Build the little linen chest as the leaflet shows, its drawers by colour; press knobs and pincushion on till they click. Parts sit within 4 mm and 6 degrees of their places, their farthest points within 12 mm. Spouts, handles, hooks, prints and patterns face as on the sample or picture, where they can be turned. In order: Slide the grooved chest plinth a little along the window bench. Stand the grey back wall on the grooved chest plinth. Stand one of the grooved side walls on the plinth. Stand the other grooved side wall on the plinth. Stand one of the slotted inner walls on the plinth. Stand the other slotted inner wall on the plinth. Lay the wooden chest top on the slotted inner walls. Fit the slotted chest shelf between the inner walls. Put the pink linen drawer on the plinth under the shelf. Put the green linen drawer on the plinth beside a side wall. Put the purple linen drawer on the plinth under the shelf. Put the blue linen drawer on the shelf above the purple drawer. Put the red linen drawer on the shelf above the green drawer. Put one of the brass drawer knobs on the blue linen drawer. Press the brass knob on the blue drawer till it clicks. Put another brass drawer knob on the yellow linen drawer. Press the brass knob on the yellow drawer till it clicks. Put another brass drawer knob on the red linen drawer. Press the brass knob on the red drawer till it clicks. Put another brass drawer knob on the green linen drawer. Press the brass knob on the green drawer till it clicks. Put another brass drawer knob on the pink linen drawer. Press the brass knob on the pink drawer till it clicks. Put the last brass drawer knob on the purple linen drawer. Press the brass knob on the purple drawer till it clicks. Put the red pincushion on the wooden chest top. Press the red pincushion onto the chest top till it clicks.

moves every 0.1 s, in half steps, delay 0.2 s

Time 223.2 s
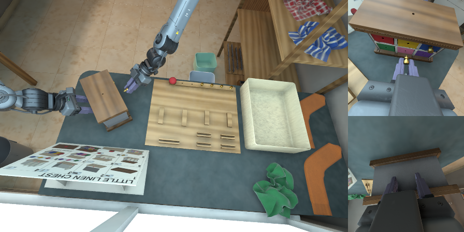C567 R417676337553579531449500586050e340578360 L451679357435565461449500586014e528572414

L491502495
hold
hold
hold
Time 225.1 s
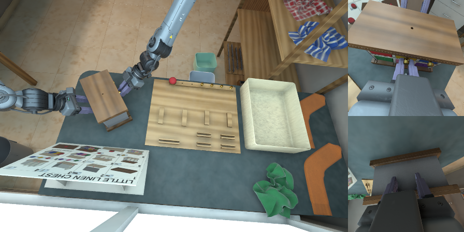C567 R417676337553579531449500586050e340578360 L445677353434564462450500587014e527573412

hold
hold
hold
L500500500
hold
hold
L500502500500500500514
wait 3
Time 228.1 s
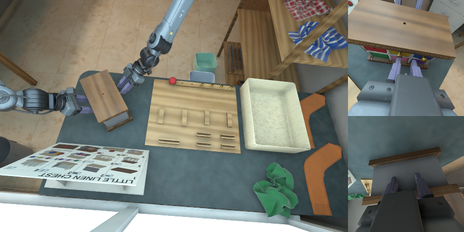C567 R418676337553578532449500586050e341578360 L446677359434564462450500587028e528572416

R501500501500500500500 L501500501500500500500
R501500501
hold
hold
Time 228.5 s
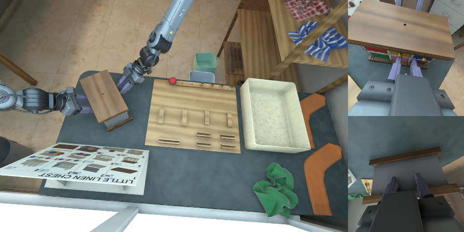C567 R418676337552579531449500586050e341578360 L447677359435565461449500586028e528572417

hold
hold
R498500490 L516500509
R498500476 L536500520501502499500
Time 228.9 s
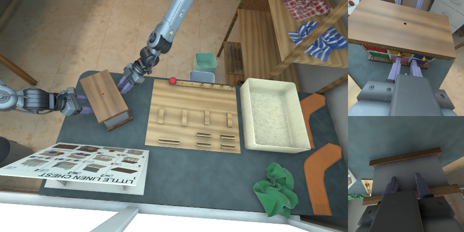C567 R418676337553579531449500586050e341578360 L446677359434565461449500586028e528572416

R507500463 L566504529507504490500
R517500456 L586506531511508480500
R524500451 L603508531517512467500
R524500454 L610510529523516455500
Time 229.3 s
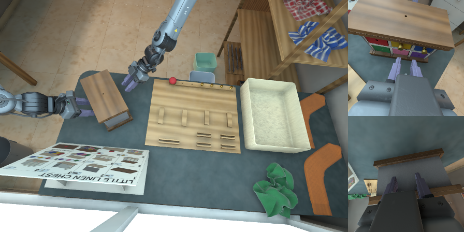C567 R419676331553579532449500586050e344579354 L456677364437569465451500587028e535567419

R519500463 L613510526523520450500e546462477
R511500474 L614508525521520448500e537468475
R505500486500502500500 L618506523520518447500e528474477
L618504523520518447500
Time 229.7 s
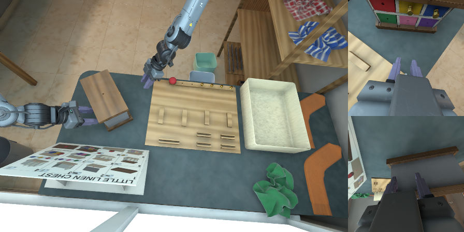C567 R424676322553578532449500586050e349580347 L481679370461591484463500593028e545559415

L619504522518518446500
L619504519514518444500
L619502519512520443500
L618500518511520444500
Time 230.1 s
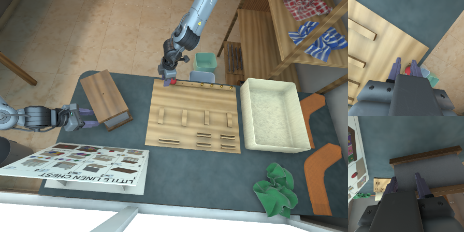C567 R424676321554578531449500586050e350580347 L507680375499600500476500597028e549555411

L618500515508518445500
L618502515507518443500e494506475
L612504515504516449500e492508468
L602508511503514456500
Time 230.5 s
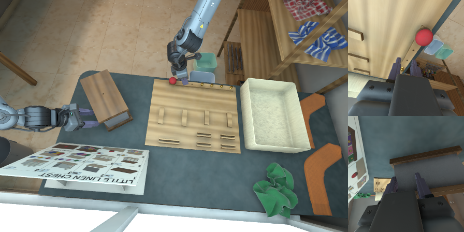C567 R424676321554578531449500586050e350580347 L533680379540591505490499600028e548556408

L574514509502508472500
L543520504500504489500
L518514501498502496500
hold
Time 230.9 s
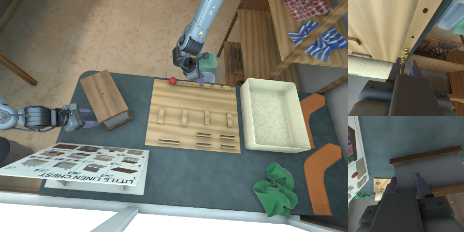C567 R424676321554578531449500586050e350580347 L552683381563577502498499600028e546558403

hold
hold
hold
L500514500
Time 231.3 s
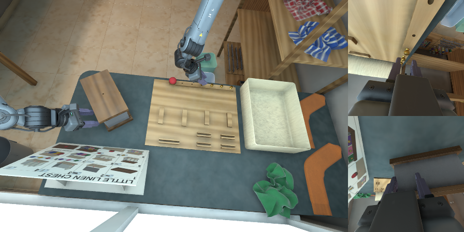C567 R424676321554578531449500586050e350580347 L554684381564577501499499600028e545558402

L500528500
L499532499
L501526499499500501500
L503516500
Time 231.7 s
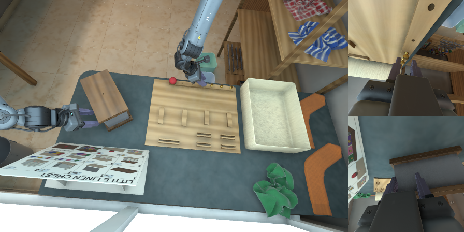C567 R424676321554578531449500586050e350580347 L554689381564577501499499600028e542562401

hold
hold
hold
hold
hold
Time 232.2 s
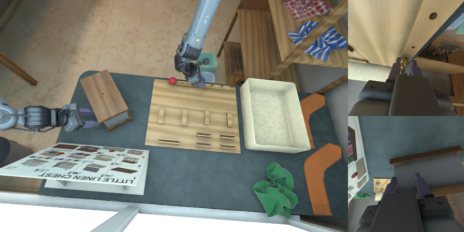C567 R424676321554578531449500586050e350580347 L554691381564577501499500600028e540563401

hold
L500500497
hold
hold
hold
L500500500500500500472
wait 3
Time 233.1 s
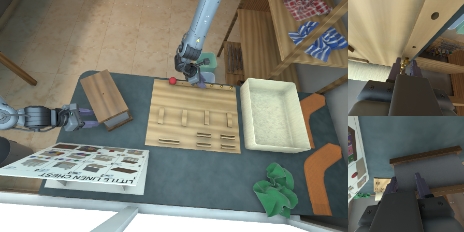C567 R424676321554578531449500586050e350580347 L554691381564577501499500600028e540563400

hold
hold
R501500501 L500498500
R506500503 L500484500
R510500504 L497468500
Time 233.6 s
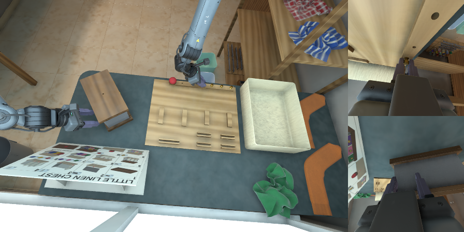C567 R424676321554578531449500586050e350580347 L554691381564577501499500600014e540563400

R513500504499498501500 L477460492500496508500
R509500503 L450460483499494518500
R504500501 L423472471498490534500
L403486466497484547500
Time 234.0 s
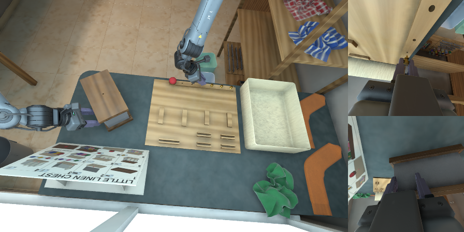C567 R426677322553579531449500586050e351580347 L550684380560580502497500600014e547557404

L394494464496482554500e507494513
L393498462493482557500e504496504
L391500461492482555500e500500503
L390500462489480556500
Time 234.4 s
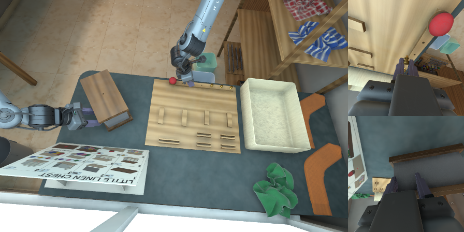C567 R426677322553579531449500586050e351580348 L526680371523597503484500599014e549555407

L390500459487480554500
L393500459485482554500
L391498458482482554500
R500500500 L393496457482482554500
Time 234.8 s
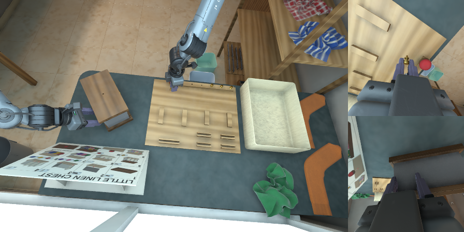C567 R426677322553579531449500586050e351580348 L505680363488599496472500596014e547558409

L394496455480482553500
L394496452476482552500
L395496454476482549500
L400496455477484542500e445540495
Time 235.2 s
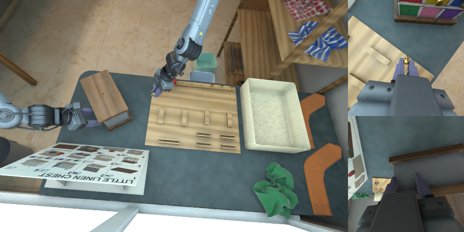C567 R427677322553579531449500586050e351580347 L479679352448582476457500590014e540564410

L418500461484488529500e450534486
L441504469492494514500
L461506480
L474506487
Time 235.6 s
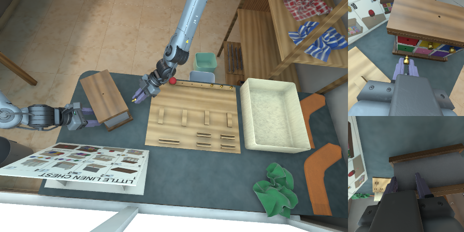C567 R426677322553579531449500586050e351580347 L462679344434565462450500586014e529571408

L486504492
L496502496
hold
hold
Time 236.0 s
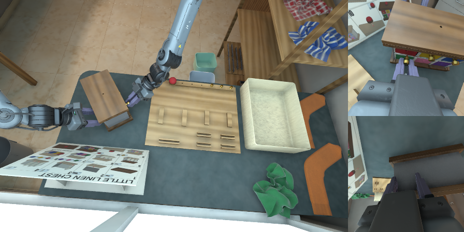C567 R426677322553579531449500586050e351580347 L457680341434564461450500586014e526573406

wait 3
L503492497
L503486494
L500486494
L496492496
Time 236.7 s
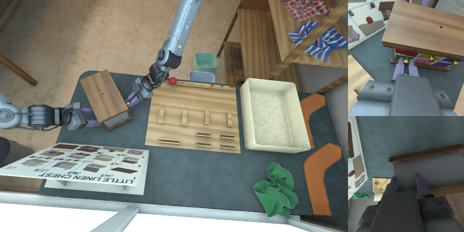C567 R426677322553579531449500586050e351580347 L457679340434564462450500586014e528572406

L494496497
L493498496
L494500495
L494500495
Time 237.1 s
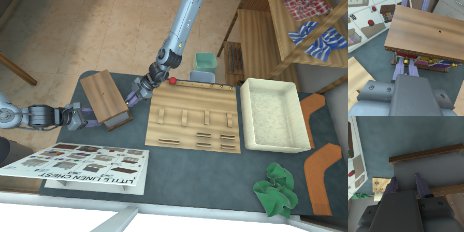C567 R426677322553579531449500586050e351580347 L456677339434564462450500586014e528572406

L491500495
L491500495
L493500496
hold
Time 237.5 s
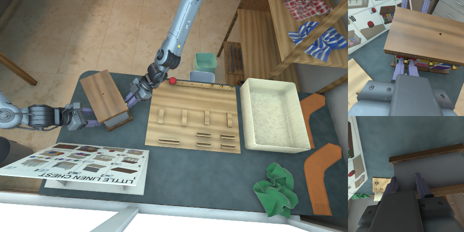C567 R426677322553579531449500586050e351580347 L455677338434564462450500586014e527573405

hold
hold
L499500499
L500500500
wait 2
L500500500500500500514
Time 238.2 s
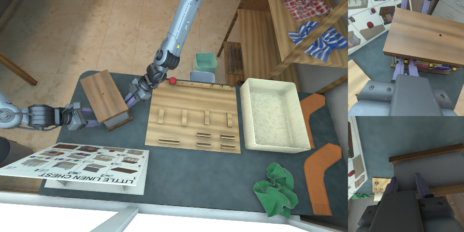C567 R426677322553579531449500586050e351580347 L455677338434564462450500586014e527573405

hold
hold
hold
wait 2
L506500503
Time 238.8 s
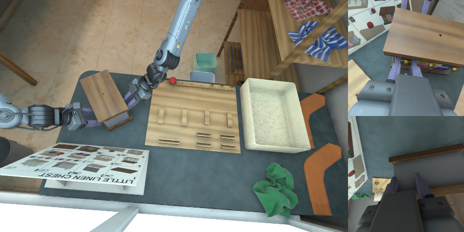C567 R426677322553579531449500586050e351580347 L455677338434564462450500586028e527573406

L516500509
L522500515
L523500516499498499500
L512500517
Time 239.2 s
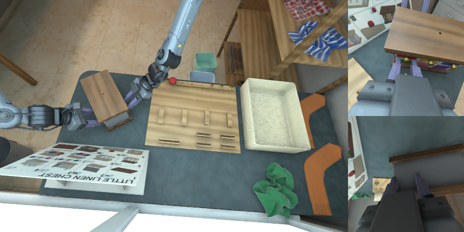C567 R426677322553579531449500586050e351580347 L458677340434564461449500586028e528572407

L496500521
L488500519
L485500510
R504500501 L483500501
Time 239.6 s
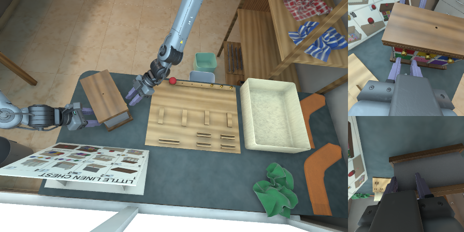C567 R426677322553579531449500586050e351580347 L457677344434564461449501586028e529572410

R509498505501500499500 L483498495500502503500
R514498511503498497500 L484496493
R520498516504496496500 L481494488497502503500
R529496522504496493500 L474490487496502504500
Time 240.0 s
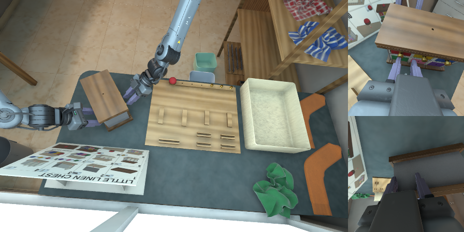C567 R427677322553579532449500586050e351580347 L455677344434564461449500586028e528572410

R539496529504496490500 L464488483496504507500
R546496535504494490500 L458486480
R551494540505494489500 L453482475495506509500
R554494539 L448482476
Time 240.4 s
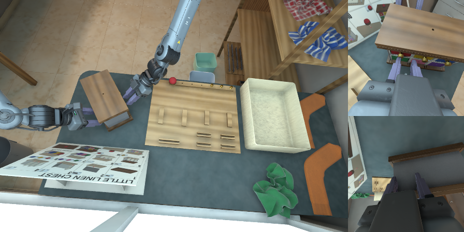C567 R427676322553578532448500586050e352580347 L455677344434565461449500586028e528572410

L447484475
R554496539 L447484475
hold
hold
R539496529505496491500 L460488481496506507500
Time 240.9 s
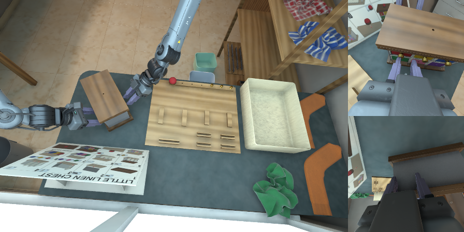C567 R427676322553579532448500586050e352580348 L456677344434565461449500586028e528572410

R526498519503496494500 L476492488496504504500
R513502510503498497500 L487500493497502503500
R501504501501500499500 L500502500500502500500
R494512495 L516502509500502500500
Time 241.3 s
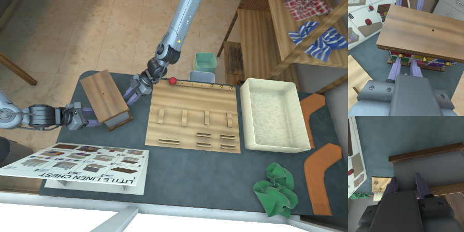C567 R427676322552579532448500585050e352580347 L456677344435564460448500586028e528572411

R487524493500500500500 L536502517501502499500
R489540495 L562504531505504491500
R494552497 L585504539508508483500
R500546497500502500500 L606508542516514468500e558456500
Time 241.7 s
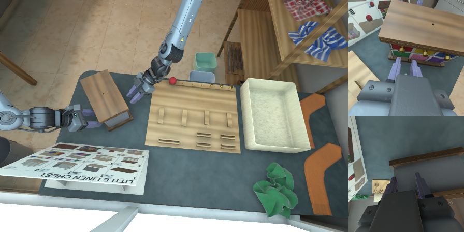C567 R425683321553579532448500586050e354580345 L465677349437569464450501587028e532569413

R500534497 L616510543523518455500e558454488
R497518497 L619508540525518450500e549458489
R497506500499500501500 L620508542524518448500e539464488
L623508542521520446500
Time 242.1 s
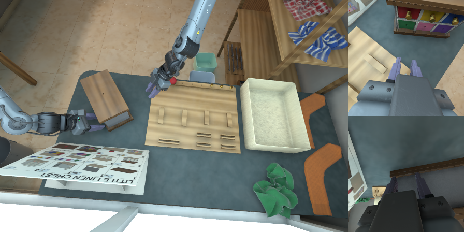C567 R425689321553579532449500586050e360580341 L488679357457588481460501592028e544560412

L626506539518520446500
L626504539517518444500
R500500500 L626502536515518443500
L626502536514520444500
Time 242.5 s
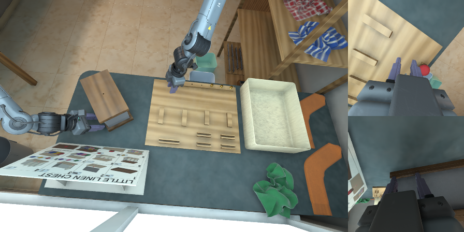C567 R425690321552579531449500586050e359581341 L515680366494600498474501597028e550555410

L627500534511520444500
L625500533508518442500e502496489
L624502532505518442500e498500482
L617504528504518449500
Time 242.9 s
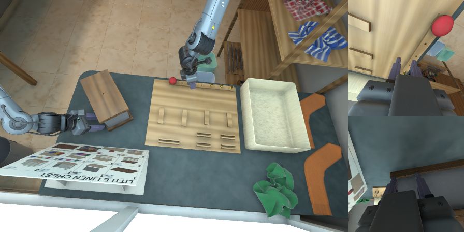C567 R425690321552579531449500586050e359581341 L546680375541591504490500600028e551553409

L608508528503514456500
L577514520501508473500
L543520510500504489500
L519514504
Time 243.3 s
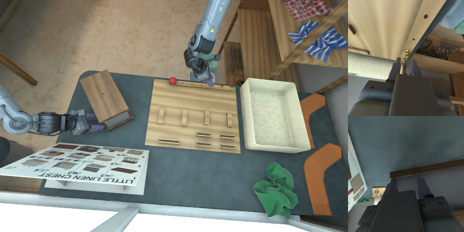C567 R425690321552579531449500586050e359580341 L566683380563577501499500600028e549555406

hold
hold
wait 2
L501514499
L501528499499500499500
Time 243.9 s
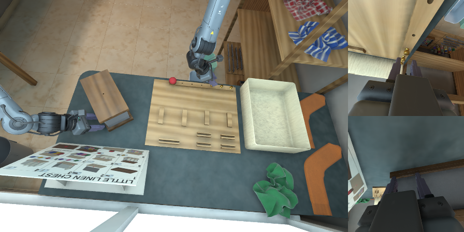C567 R425690321552579531449500586050e359580341 L568684380564577501499500600028e548556405

L497530497
L499526499
L501516499
hold
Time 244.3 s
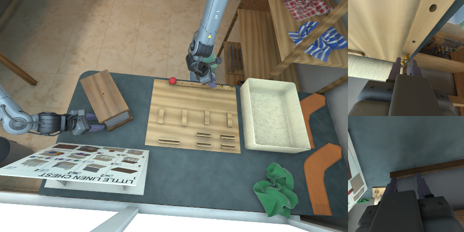C567 R425690321552579531449500586050e359580341 L568690380564577500499500600028e543561403

hold
hold
L500500500500500500472
hold
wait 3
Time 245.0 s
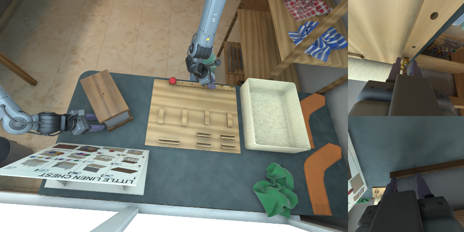C567 R425690321552579531449500586050e359580341 L568691380564577500499500600028e542561402

hold
hold
hold
R503500500 L500490500
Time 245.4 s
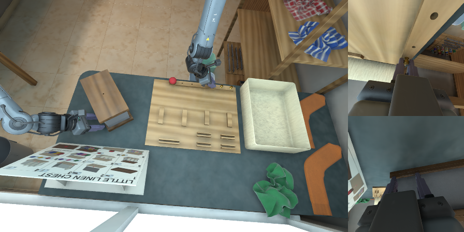C567 R425690321552579531449500586050e359580341 L568691380564577500499500600014e542561402

R509500503 L500474500
R511500505501498499500 L487464496500498503500
R511500505 L463462490500496508500
R507498501 L427472478499492524500
